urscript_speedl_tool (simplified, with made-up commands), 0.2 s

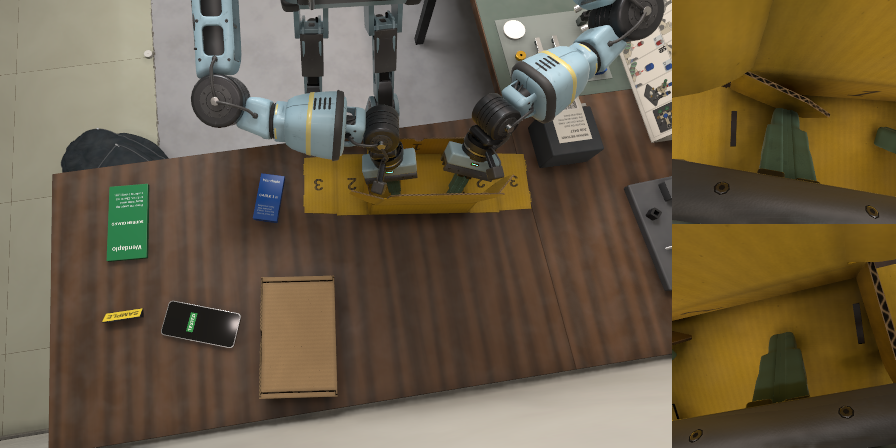R 147 991 346, 25 92 -30, -97 25 -4, 0. L 271 978 336, -25 83 -51, -97 -19 16, 0. Base. Camera 1008, 1 96 26, 100 -1 0

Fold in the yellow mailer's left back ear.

right: speedl(in_tool([0.000, 0.000, 0.000, 0.00, 0.00, 0.00]), a=5)
right: rq_move(255)
left: speedl(in_tool([0.007, 0.005, 0.005, 0.02, 0.02, -0.05]), a=5)
left: rq_move(255)
set_base([0.000, 0.000, 0.00])
